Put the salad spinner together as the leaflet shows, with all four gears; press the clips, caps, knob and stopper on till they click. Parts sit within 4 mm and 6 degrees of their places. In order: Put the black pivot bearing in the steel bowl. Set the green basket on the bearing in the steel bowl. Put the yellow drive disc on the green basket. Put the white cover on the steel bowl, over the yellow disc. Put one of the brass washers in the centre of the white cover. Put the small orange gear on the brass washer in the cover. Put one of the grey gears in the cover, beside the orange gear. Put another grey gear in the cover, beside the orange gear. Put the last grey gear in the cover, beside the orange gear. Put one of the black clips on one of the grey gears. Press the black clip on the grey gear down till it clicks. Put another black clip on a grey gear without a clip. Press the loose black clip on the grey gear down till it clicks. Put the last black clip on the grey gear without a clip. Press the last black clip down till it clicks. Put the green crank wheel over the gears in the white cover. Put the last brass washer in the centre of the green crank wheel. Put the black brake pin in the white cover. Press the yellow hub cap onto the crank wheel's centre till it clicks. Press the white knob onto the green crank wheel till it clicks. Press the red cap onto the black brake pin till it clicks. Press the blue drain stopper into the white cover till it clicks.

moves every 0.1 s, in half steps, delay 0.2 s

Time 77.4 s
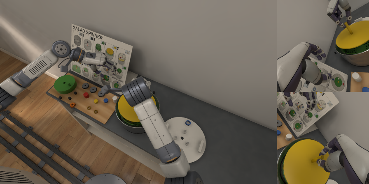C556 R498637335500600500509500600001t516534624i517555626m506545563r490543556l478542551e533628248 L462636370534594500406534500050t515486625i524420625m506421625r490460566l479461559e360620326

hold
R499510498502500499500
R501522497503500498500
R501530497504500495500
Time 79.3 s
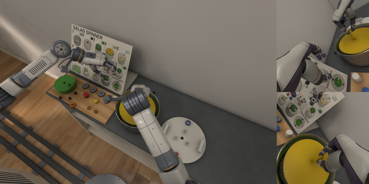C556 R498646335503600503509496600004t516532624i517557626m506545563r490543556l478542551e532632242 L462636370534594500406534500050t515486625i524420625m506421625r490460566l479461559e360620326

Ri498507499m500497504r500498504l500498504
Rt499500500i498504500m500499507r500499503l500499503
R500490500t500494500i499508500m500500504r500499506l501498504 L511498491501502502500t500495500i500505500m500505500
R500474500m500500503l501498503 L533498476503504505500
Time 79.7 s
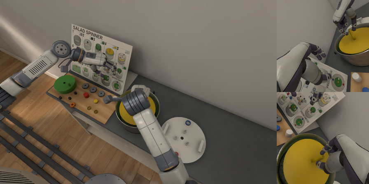C556 R498646335503600503509497600010t515528624i516564625m506543567r490541560l478540554e532632242 L462636370534594500406534500050t515486625i524420625m506421625r490460566l479461559e360620326

R516470491500494500500t500495500m500500502r500499505l501499503 L561496458504508507500t500495500i500505500m500505500
R543484475501482497500m500500502r500500502 L582494446505510509500t500496500i500505500m500504500
R571504459501470497500m500500502r500500502l500500501 L595494436506512510500t500496499i499502500m500502500
R585518448501462497500m500500502l500500501 L599492431507512512500t500498500i500502500m500502500
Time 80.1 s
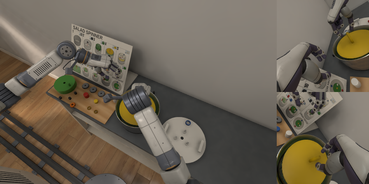C556 R501642333504600504504496600019t515523624i515571625m506543571r490540565l479538558e536630241 L472636363530595500405530505038t515480625i524427625m506427625r490460566l479461559e367620328

R589524446501460497500m500500502 L599492431507512512500t500494499i500503500m500503500
R587526447501460497500m500500502l500501501 L595492433509512511500t500501500i501500500m501500500
R587528447500460496500m500501502 L594494434507512512500t500501500i500499500
R589530446501460495500 L594492434506512510500i500499500m500499500
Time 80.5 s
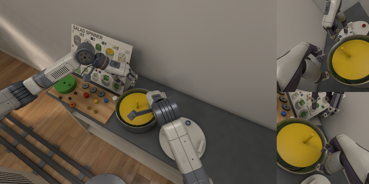C556 R521647321505600505473496596020t515523624i515571625m506543573r490540566l478539559e548625223 L494634348521598504403521516032t515476624i524429625m507429625r490460566l479461559e385620331

R590530448502460496500 L596492435506512510500
R590528448501460497500 L595494433508512509500
R587528447501460497500 L595494433509512511500
R587528447500458496500 L594494434507512512500
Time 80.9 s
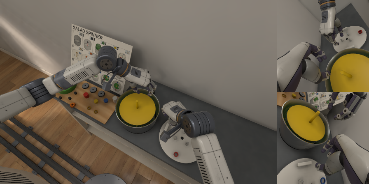C556 R537652312506600507451497587020t515523624i515571625m506544574r490540566l478539560e557617208 L511633336515599506404513524034t515478624i524428625m506428625r490460566l479461559e405618332

R587528447501458495500 L589488430506512510500
R588526449501460495500 L577480421506512510500
R587528447500460496500 L557496423509514511500
R587528447500460496500 L534534439510514513500
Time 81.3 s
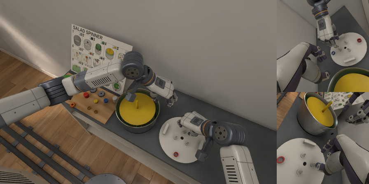C556 R555658301507599510428498569020t515523624i515571625m506544574r490540566l478539560e560612202 L528631322508599510405504532034t515478624i524429625m506428625r490460566l479461559e426612328

R572532456501466497500 L515576461507514512500e521498488
R547536473501478497500 L504600484506514510500e507502496
R521532488499488498500 L501610497506512510500e503498501
R507518496 L500614500506512510500e508488502
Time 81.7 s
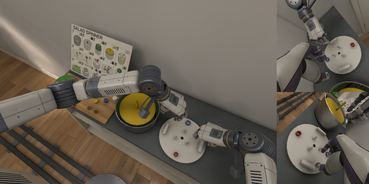C556 R569664292506599512414499552020t515522624i515571625m506544574r490540566l478539560e560611202 L533643313500599515409494541034t515478624i524429625m506428625r490460566l479461559e432610325

R502506499499498498500 L502602499505510509500e511482503
L500580500503506505500e510486501
L500550500e505494501
L498522501
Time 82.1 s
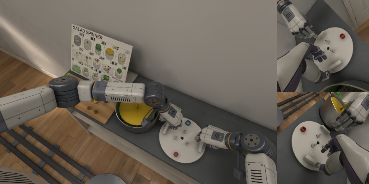C556 R570667292507599512413500549020t515522624i515571625m506544574r490540566l478539560e560611203 L533664313495598519413486547034t515478624i524429625m506428625r490460566l479461559e435608325

hold
hold
hold
R502522499 L505522497500502500500e509498495
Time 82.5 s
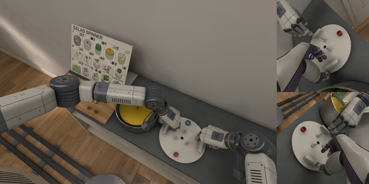C556 R570667292507599512413500549020t515522624i515571625m506544574r490540566l478539560e560611203 L533666313495598519413486547034t515478624i524429625m506428625r490460566l479461559e435607325

R502544496500498500500 L509544495e515498489
R501550497 L510548497e515504486
R502540499 L506540499
R500532500 L502532499
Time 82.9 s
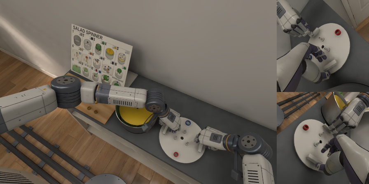C556 R570673291507599512413500549020t515522624i515571625m506544574r490540566l478539560e559614204 L534673313495598519413486548034t515478624i524429625m506428625r490460566l479461559e437607323

R499526498 L497526499
R499516498 L497516499
R500506500
hold
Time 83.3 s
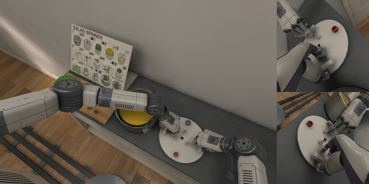C556 R570678291507599512413500549020t515522624i515571625m506544574r490540566l478539560e558616205 L534678312495598519413487548034t515478624i524429625m506428625r490460566l479461559e437610322

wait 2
Rt500505500i500495500 Lt500495500i500504500m500505500
hold
Rt500505500i500495500 Lt500495500m500505500
Rt500505500i500495500 Lt500496500i500504500m500505500
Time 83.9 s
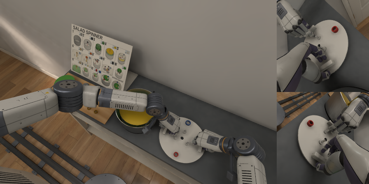C556 R570678291507599512413500549016t515525624i515569626m506544574r490540566l478539560e558616205 L534678312495598518413487548029t515475624i524431625m506431625r490460566l479461559e437610322

Ri500495500 Lt500496500m500505500
Rt500504500i500495500 Lt500496500i500503500m500505500
Rt499499500i500494500 Lt500496500i500503500m500505500
Ri500494500 Lt499501500i500503501m500505500
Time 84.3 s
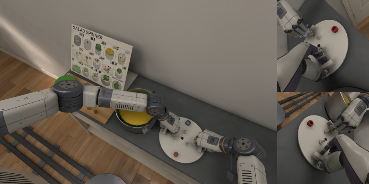C556 R570678291507599512413500549009t515529625i516563626m506544574r490540566l478539560e558616205 L534678312495598518413487548019t516470624i524436625m506437625r490460566l479461559e437610322

Ri501494500 Li500503501m500505500
R500502500i501494500 Li500504500m500505500
Ri501494500 Li500506500m500505500
Rt501509498i501493497m500500499r500500499 Li500505500m500500499
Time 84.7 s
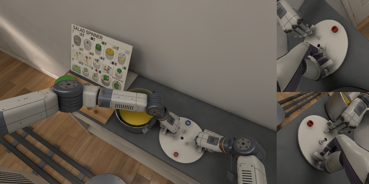C556 R570678291507599512413500549007t515528625i516556626m506544574r490540566l478539560e558616205 L534678312495598519413487548014t515470624i524440626m506443626r490460566l479461559e437610322

Rt502518495i503485493m500500497r500500497l501500498 Li500505500m500499499
Rt502525492i504479489 Lt501495499i500502499m500504498
Rm500500497r500500497l501500497 Lt501487496i499506497m499508497r500500498l500499499
Rt502523492i504476488m500500497r500500497 Lt502479494i498509496m499511496r500500497l501500497
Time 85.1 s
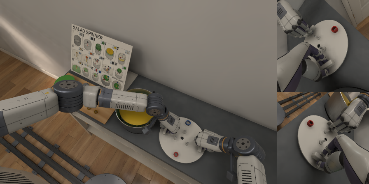C556 R570679291507599512413500549003t515531624i517553626m506544572r490540564l479539558e558616205 L534678312495598519413487548012t515471624i524445626m506443625r490460566l479461559e437610321

Ri504476489m500500497r500500497l501500498 Lt502477492i497511496m499512495l501499497
Rm500500497r500500497l500500498 Lr500500497
Lr500500497l500500498
Rm500500497r500500497l500500498 Ll500500498
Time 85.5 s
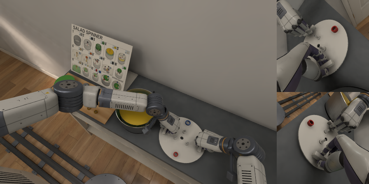C556 R570679291507599512413500549002t515532624i516554626m507544569r490540561l479539556e558616205 L534678312495598519413487548008t515468624i523445625m506445625r490460563l479460556e437610322

Lr500500497l500500498
R500498500m500500497r500501498l500501498 L501500502
R500486500 L501488502r500499497l500499498
R500472500 L501474502
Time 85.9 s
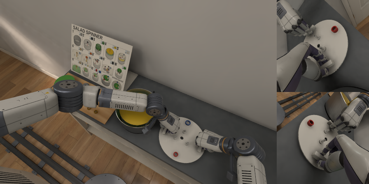C556 R570679291507599512413500549002t515532624i517554626m507544566r491540558l479539553e558616205 L534678312495598519413487548008t515468624i523445625m506446625r490460560l479460554e437610322

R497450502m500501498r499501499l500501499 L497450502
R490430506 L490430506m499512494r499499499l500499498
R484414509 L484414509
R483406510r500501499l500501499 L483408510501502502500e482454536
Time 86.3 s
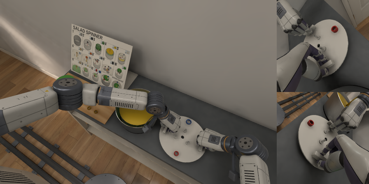C556 R570672292507599512413500549002t515532624i517554626m507545563r490541557l478541552e559613203 L534672313495598519413487548008t515468624i523445625m507446626r490459557l478459552e435607325

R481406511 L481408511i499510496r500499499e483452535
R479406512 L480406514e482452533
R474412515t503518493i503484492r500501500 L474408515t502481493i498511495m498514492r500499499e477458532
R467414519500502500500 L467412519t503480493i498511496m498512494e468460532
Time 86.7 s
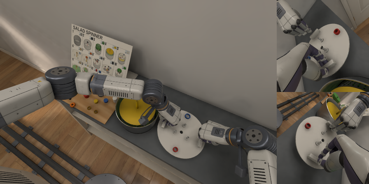C556 R567653294507599512413500549000t514538623i518547623m507545562r490542556l478542551e562607203 L530654315495598520414486549008t515467624i524445626m507445626r490458556l478458551e432598332

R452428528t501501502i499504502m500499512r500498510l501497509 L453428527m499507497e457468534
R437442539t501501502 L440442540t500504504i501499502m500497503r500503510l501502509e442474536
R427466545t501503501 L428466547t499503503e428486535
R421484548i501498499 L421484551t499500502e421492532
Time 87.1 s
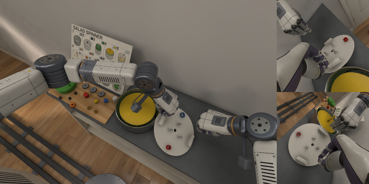C556 R557636299508599512413501550000t514538624i517551625m507543572r490540564l479539558e564605207 L521636321495598520414486549000t516458622i524450625m506452624r490458558l479459553e423591339

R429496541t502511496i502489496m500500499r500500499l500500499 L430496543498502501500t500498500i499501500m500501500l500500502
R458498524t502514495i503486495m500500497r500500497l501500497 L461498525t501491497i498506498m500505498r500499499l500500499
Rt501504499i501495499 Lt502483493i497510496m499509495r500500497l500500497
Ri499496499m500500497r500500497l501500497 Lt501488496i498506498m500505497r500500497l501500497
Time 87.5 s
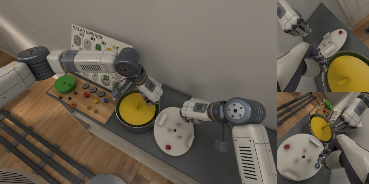C556 R543634307508599512413501549000t515541624i518550625m507544573r490540564l479539558e562607215 L507633329495598519414486549000t515459624i523450626m506450625r490460565l479461559e410590344

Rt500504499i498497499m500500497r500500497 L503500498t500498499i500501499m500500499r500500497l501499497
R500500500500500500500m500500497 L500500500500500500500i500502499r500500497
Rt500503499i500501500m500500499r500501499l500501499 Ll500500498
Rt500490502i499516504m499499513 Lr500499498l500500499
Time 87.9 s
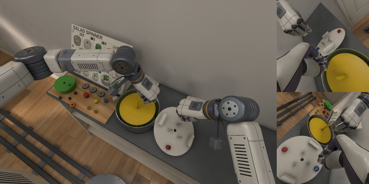C556 R544634307507599512413500550000t514539625i517550625m507544569r490540561l479539555e562607215 L508633329495598519414486550000t515458624i523450625m506450625r490460562l479460556e410590344

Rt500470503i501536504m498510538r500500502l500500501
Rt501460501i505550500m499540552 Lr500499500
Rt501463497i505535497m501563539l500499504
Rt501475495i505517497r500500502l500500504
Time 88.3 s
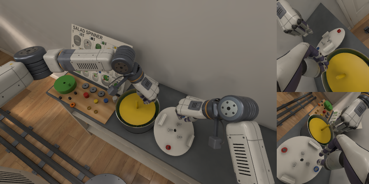C556 R544634307508599512413501550026t514520628i517575629m505547597r490541562l479540555e562607215 L507633329495598519414486549000t515458623i524450625m506450624r490459560l479460554e410590344

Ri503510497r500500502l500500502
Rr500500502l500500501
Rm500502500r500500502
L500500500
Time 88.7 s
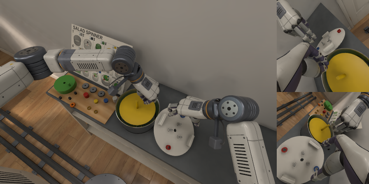C556 R544634307508599512413501550096t515489623i523602625m507605625r490540564l479539559e562607215 L507633329495598519414486549000t515458623i524450625m506450624r490459560l479460554e410590344

R505506497501500502500t500513501i500492500m500491500 L507502496501500502500t500498500i499501500m500501500l500500501
R519522489505500509500t500517501i500489500m500488500 L525510483502500508500t500505501i500495501m501494501r500500502l500500502
R535544477511500519500t500515501i500489500m500488500 L550518466505498516500t500514501i502486501m501484501l500500503
R552566465516500528500t500513500i500489500m500488500 L575526450507496524500t500518500i501482500m500480500r500500502l500500503
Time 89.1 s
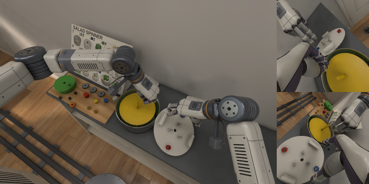C556 R544634307507599512413500549089t515495624i524598626m507601625r490540566l478539559e562608213 L508634328494598519414485549000t515459624i524449626m506450625r490459560l479460555e413590343

R564578458519500533500t500514500i500488500m500488500 L591530438510498529500t500514500i500484499m500485500r500500502
R568582458520498535500t500513500i500488500m500488500 L596534435511498531500i499491499r500500502
R565582460519498533500t500511500i500488500m500488500 L584534442512498528500r500500502l500501501
R561584462519500533500t500502500i500490500m500488500 L552536463508498518500r500500502
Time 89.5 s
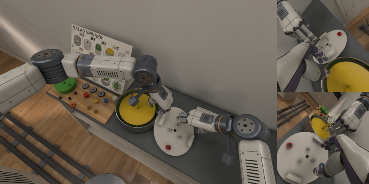C556 R554647300487596523415477548055t515514624i524583625m506585625r490540566l478539559e559613203 L523639318477594524418468547031t515476624i524431625m506430625r490459563l478460558e439587331

R552580465517500529500t500501500i500495500m500495500 L521534485503498510500
R528566481512500521500t500502500i500497500m500496500 L502522499r500501501l501500501
R507548496506498510500 L498508501500500500500
R499526503t500504499i500497499m500497499
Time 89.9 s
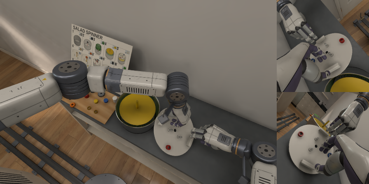C556 R565663293466587535423453543039t515519624i524572625m506573625r490540566l478539559e554620206 L532646312465590527422456544034t515478624i524429625m506429625r490459565l478461559e450588321

Rt500501500i500499500m500499500
Ri500501500
hold
hold
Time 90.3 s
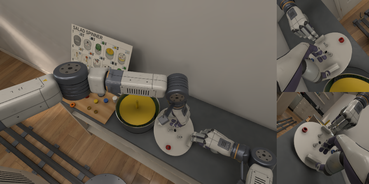C556 R565668294464586536424450542033t515522624i524570625m506571625r490540566l478539559e554621209 L532646312465590527422456544034t515478624i524429625m506429625r490460566l479461560e450588321

hold
hold
hold
R495512503 L496510505
R489524509 L490522510
